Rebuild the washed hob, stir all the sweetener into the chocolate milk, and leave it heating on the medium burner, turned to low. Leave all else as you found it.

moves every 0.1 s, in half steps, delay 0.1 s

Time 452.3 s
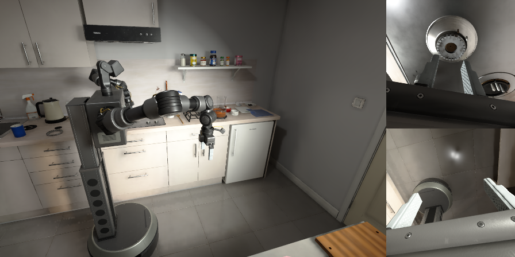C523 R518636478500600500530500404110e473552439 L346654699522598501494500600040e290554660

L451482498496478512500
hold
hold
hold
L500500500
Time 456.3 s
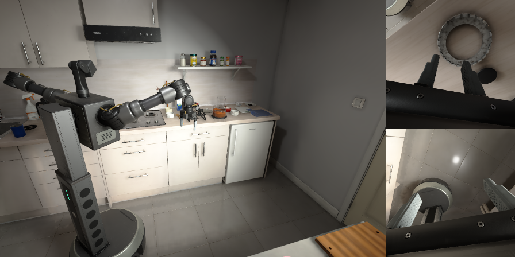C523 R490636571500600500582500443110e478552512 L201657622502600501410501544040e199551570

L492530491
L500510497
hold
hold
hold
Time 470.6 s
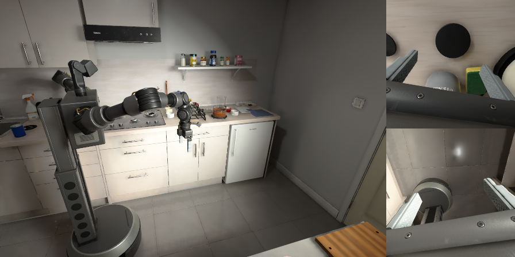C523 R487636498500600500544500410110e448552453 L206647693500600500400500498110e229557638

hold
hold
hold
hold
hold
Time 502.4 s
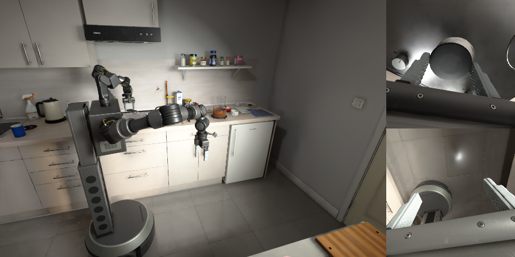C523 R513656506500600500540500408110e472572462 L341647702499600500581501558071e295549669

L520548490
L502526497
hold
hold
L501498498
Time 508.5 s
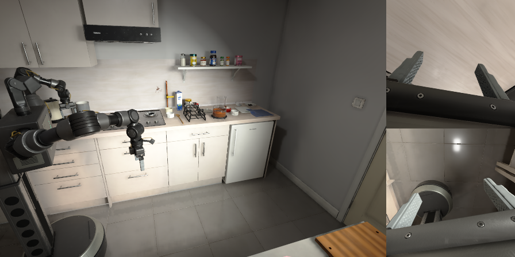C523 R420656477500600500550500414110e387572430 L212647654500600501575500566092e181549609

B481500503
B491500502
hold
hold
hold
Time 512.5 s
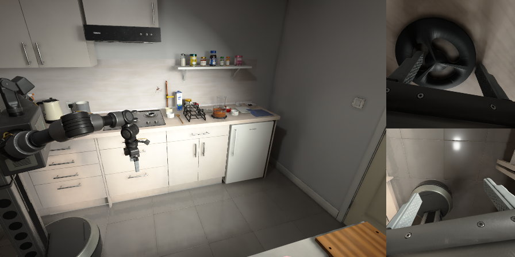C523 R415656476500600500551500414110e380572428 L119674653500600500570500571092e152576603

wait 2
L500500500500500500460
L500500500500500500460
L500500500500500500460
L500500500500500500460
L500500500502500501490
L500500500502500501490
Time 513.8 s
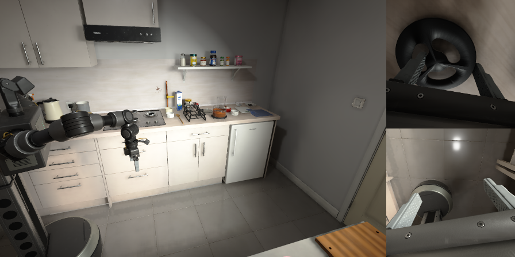C523 R414656476500600500551500414110e380572428 L118669653500600500570500571082e153573602

L582430494500470500500
L614450496500460500500
L628464494500456500500
L632472492500454500500
L633476493498454499500
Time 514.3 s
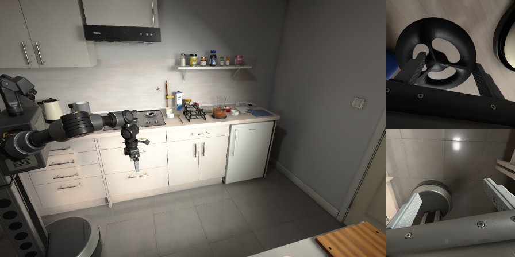C523 R415656476500600500551500414110e380572428 L139655652500600501550500587082e155560594

L638480494500452497500
L636482493500452497500
L635484494500452500500
L635486494498452499500
L638488494498452499500
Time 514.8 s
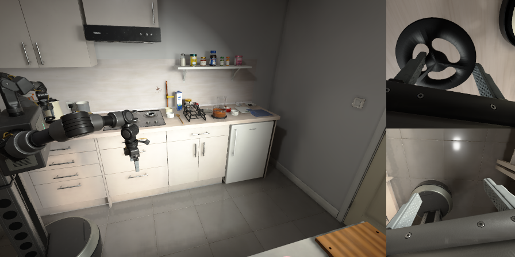C523 R415656476500600500551500414110e380572428 L168650651500600501516499599082e157557593

L635488494500452497500
L618490494498458499500
L594492496498468499500
L558496496498480499500
L527498498
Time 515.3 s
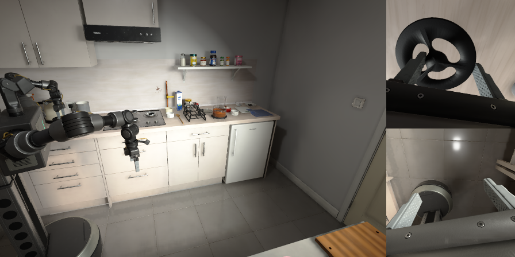C523 R415656476500600500551500414110e380572428 L201647650499600501476499597082e163558604

L507498498
hold
hold
hold
hold
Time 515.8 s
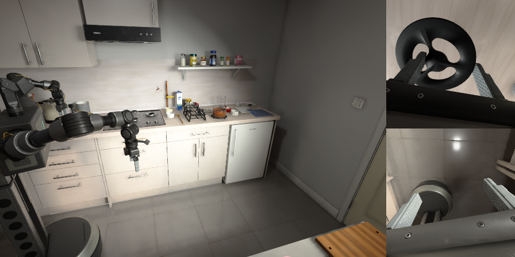C523 R415656476500600500551500414110e380572428 L204647650500600501472499596082e164559606

hold
L501496498
hold
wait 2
B501500499
B506500498
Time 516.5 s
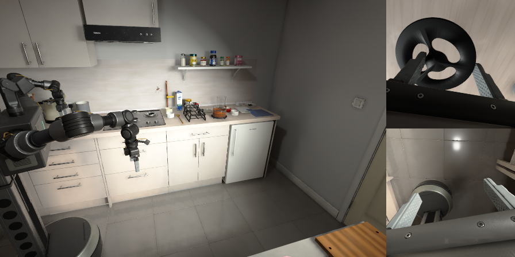C523 R415656476500600500551500414110e380572428 L205647650500600501472499596082e164559606

B512500495
B519500491
B526500488
L504498501 B532500485
B538499483
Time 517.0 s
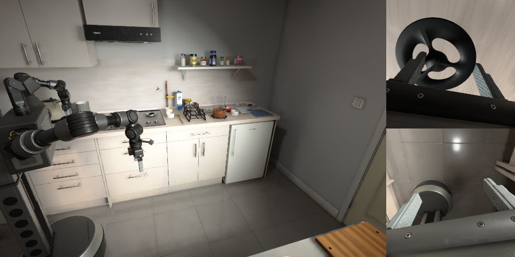C523 R422656476500600500549500413110e385572428 L216647655500600501475499597082e173559611

B544499479
B550499478
L506498499 B554499477
R501502498 B559499474
B563498472
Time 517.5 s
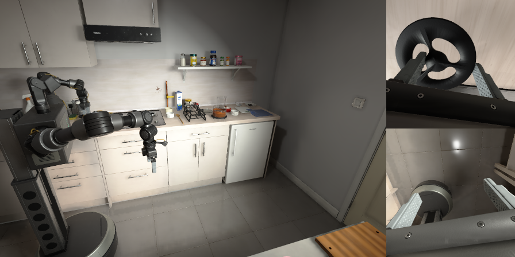C523 R442656474500600500542500409110e401572429 L251648669500600501482499598082e203559627

L501496498 B567498470
B570498469
B573498469
B574498468
L501496498 B576498467
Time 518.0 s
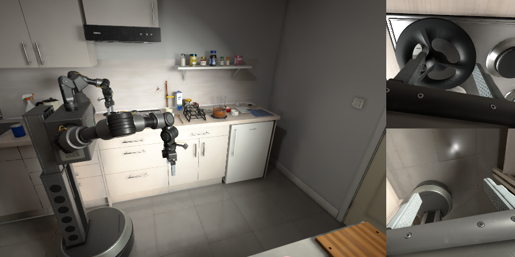C523 R471656469500600500532500405110e424572429 L304648684500600501493499600082e250559647

B576498466
B576497465
B577497465
B575498468
B574498470
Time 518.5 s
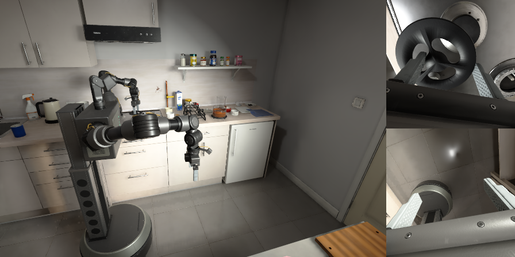C523 R503656459500600500520500402110e451572425 L363647693500600501506499600082e306559664

B571498469
B569498469
B565498471
B563498472
B557498475
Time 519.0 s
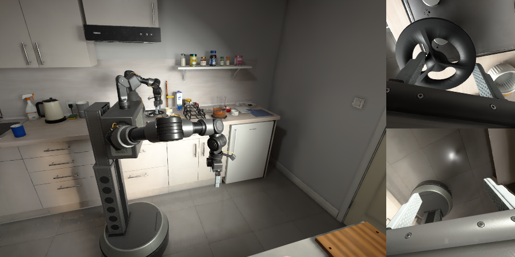C523 R528656449500600500510500400110e475572419 L412647695500600501516499599082e357559673

B553498478
B548499480
R498498499 B542499483
L496496499 B536499485
B530499486
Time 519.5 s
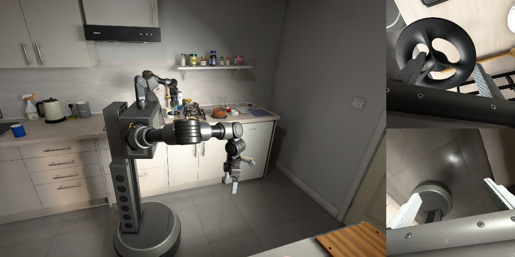C523 R549656437500600500501500400110e493572413 L456647693500600501524499597082e396559676

B524499491
R497498500 B517499494
B510499496
hold
hold
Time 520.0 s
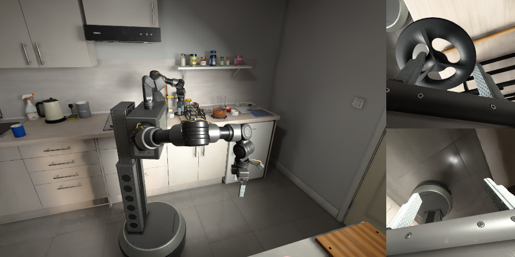C523 R556656433500600500498500400110e500572411 L469647692500600501527499596082e412559676

hold
hold
L501498498
hold
hold
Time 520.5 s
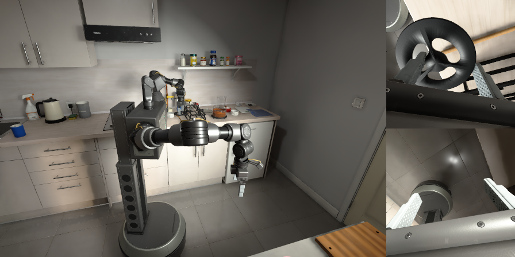C523 R555656433500600500498500400110e500572410 L469647692500600501527499596082e412559676

hold
L481496521500492500500 B500500500
L463496545500484500500
L439496577500474500500
L423498595500468500500
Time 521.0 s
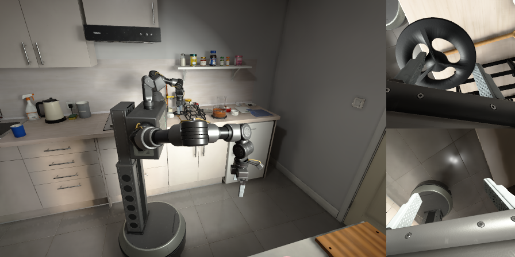C523 R555656433500600500498500400110e500572410 L466647695500600501523499597082e410559675

L409498604500464500500
L405498601500464500500
L401496598500464500500
L397496595502462501500
L392496589502460501500
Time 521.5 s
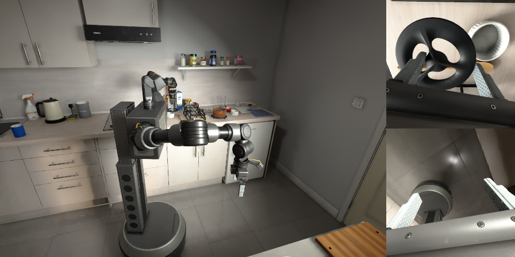C523 R555656433500600500498500400110e500572410 L442648722500600500491500600082e405561674

L388498581502460501500
L383498572500462500500
L378500565500462500500
L374500557500462500500
L370500552502462501500
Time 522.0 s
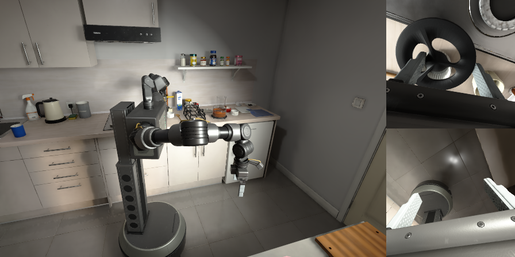C523 R555656433500600500498500400110e500572410 L417648739501600500462500592082e405566677

L368502545502462501500
L366506541499462502500
L375510536500466500500e515586534
L390516532500472503500e488574519
L424528518500480503500e475554506
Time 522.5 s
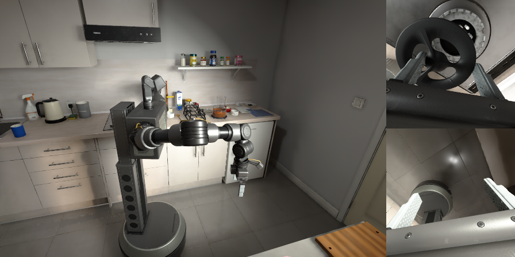C523 R555656433500600500498500400110e500572410 L382650751501600500433501574082e409582685

L461536505e482540504
L489528502
L500512500500498500500
hold
L500496497
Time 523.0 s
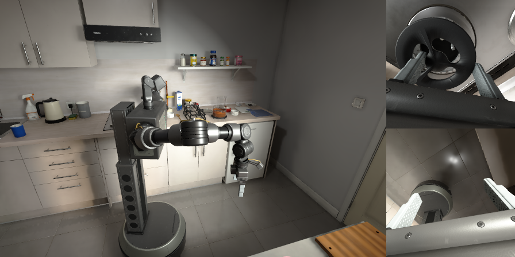C523 R555656433500600500498500400110e500572410 L375656753500600500428500570082e406590686

hold
L498504496
L499520494
L498534493
L498540493500502500500
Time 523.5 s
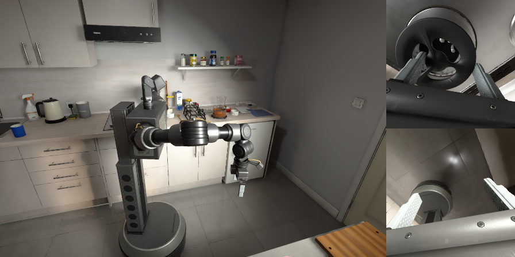C523 R555656433500600500498500400110e500572410 L374658752500600500428500569082e405591686

L498534493
L499524494
L500516497
L501512498
L501510498
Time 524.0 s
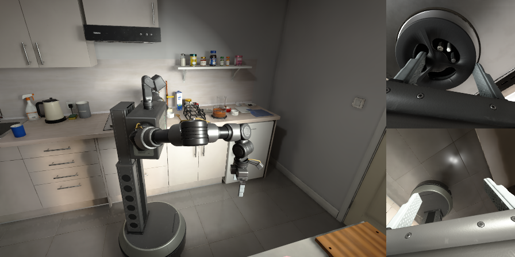C523 R555656433500600500498500400110e500572410 L374667751500600501429500570082e403593685

hold
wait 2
L502500501
L503498502
hold
L500498503
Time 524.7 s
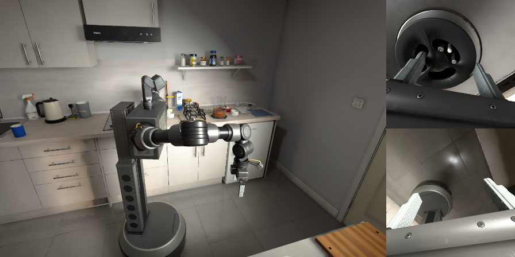C523 R555656433500600500498500400110e500572410 L374667751500600500429500570082e403594686

L496498502
L494498501
L495498496
L496498495
L499498494
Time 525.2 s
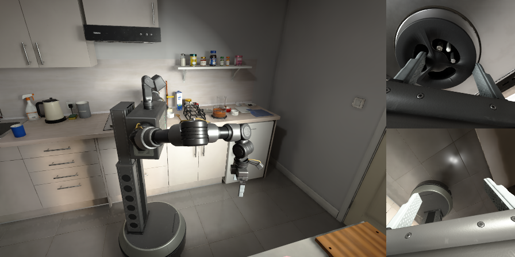C523 R555656433500600500498500400110e500572410 L374667752500600500429500570082e403595686

L502498494
L504498495
hold
L503498500
L503498502
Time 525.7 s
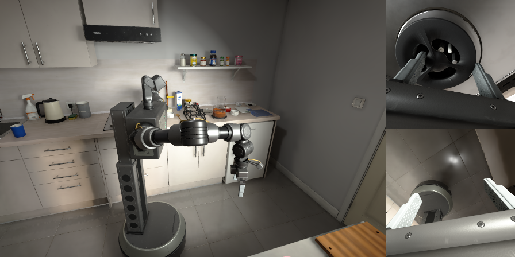C523 R555656433500600500498500400110e500572410 L374667751500600501429500570082e403593685

L500498503
L497498500
hold
L497500498
L498502499
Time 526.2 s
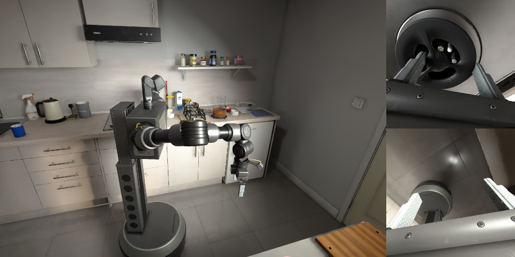C523 R555656433500600500498500400110e500572410 L374667751500600500428500570082e403594686

hold
hold
L504500501
L506498502
L504498505
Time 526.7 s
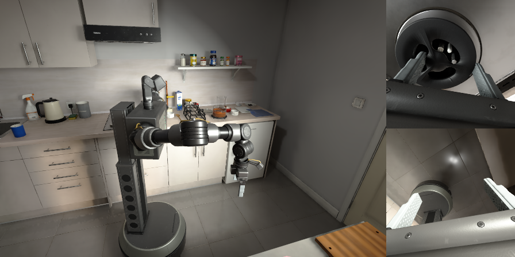C523 R555656433500600500498500400110e500572410 L374667751500600500429500570082e403594686

L498496506
L493496502
L491496498
L492498494
L496498492
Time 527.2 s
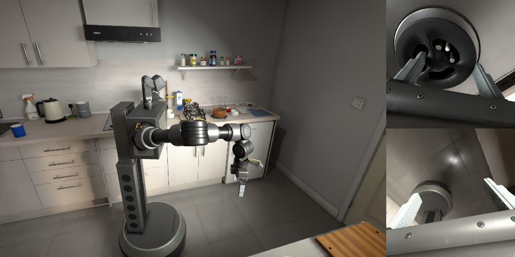C523 R555656433500600500498500400110e500572410 L374667752500600500429500570082e404595686

L500498490
L503496490
L506498492
L505498496
L504498501
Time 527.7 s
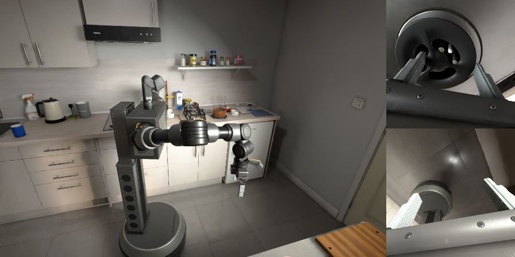C523 R555656433500600500498500400110e500572410 L374667751500600501429499570082e403593685

L504496505
L500498503
L496498499
hold
L496500499
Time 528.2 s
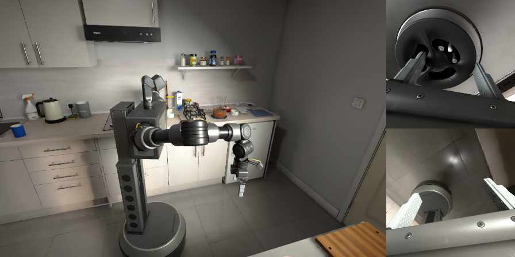C523 R555656433500600500498500400110e500572410 L374667751500600500428500570082e403594686

L498502499
hold
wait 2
L500494500
L502488501
L503486502
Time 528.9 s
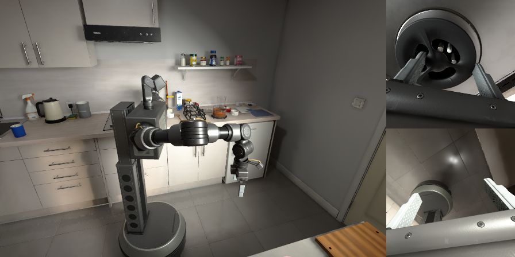C523 R555656433500600500498500400110e500572410 L374667751500600500429500570082e403594686

L505490504
L505496504
L502500504
L500504503
L500506500
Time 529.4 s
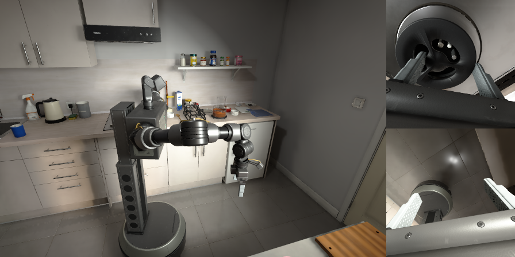C523 R555656433500600500498500400110e500572410 L375667752500600500429500570082e404595686

L500506497
L500504497
hold
L501500498
hold
hold
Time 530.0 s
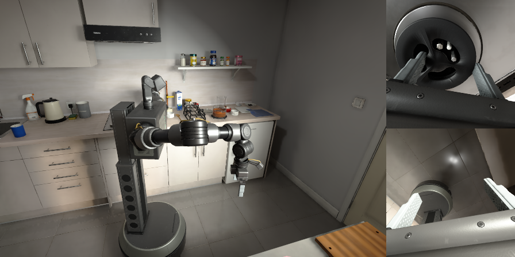C523 R555656433500600500498500400110e500572410 L375668752500600501429500570082e404596686

L500502500500500500510
L500500500500500500509
hold
hold
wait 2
L500494500
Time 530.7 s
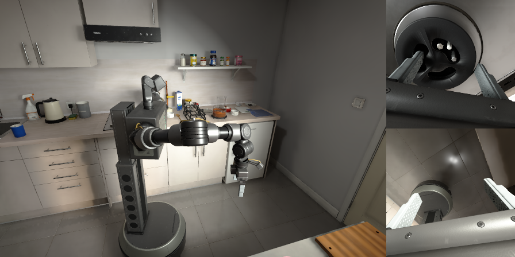C523 R555656433500600500498500400110e500572410 L375668752500600500429500570091e404596686

L500472500
L503446500500502500460
L514418498500506500460
L532402494500516500460
L567404491500532500465
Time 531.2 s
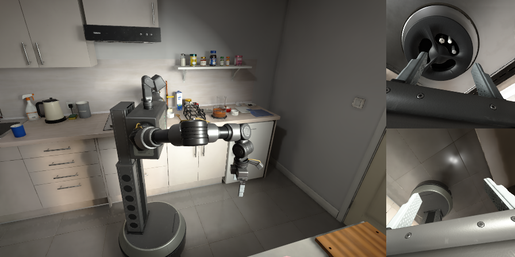C523 R555656433500600500498500400110e500572410 L376659752500600500430500571071e406591686

L598418489500546500500
L622432487498556499500
L631446486498560499500
L634458486498564499500
L635464484500564497500
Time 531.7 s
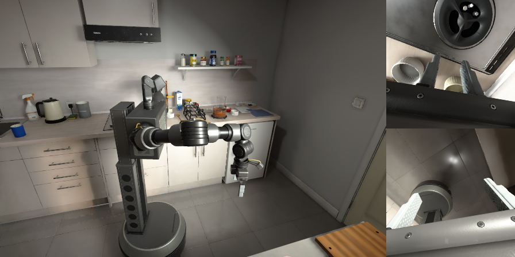C523 R555656433500600500498500400110e500572410 L399640750499600500461499592036e415569682

L636468486500566497500
L639470485500566497500
L641474486500566500500
L641478486498566499500
L638480487500566497500
